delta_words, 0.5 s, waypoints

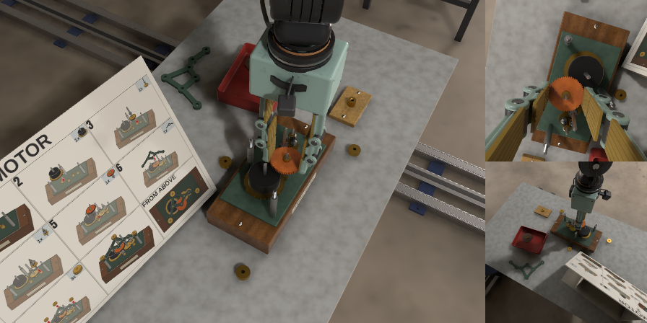R 80 709 526, 0 100 0, -92 0 39, 54. Camera 834, 0 81 58, 100 0 0

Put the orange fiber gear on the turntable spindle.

R down 4 tipaway 0 close 6
